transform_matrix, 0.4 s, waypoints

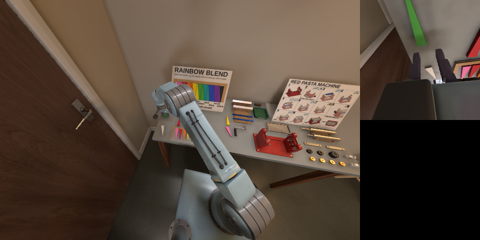R 529 438 39, 0 -1 -100, 4 -100 1, 29. Camera 12 200 724, 58 13 -80, 22 -98 0
matrix: 0.999 0.045 -0.004 0.529 0.045 -0.999 -0.008 0.438 -0.004 0.008 -1.000 0.039; gripper: 0.029

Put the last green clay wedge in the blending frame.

matrix: 0.999 0.046 0.002 0.534 0.046 -0.999 0.001 0.446 0.002 -0.001 -1.000 0.037
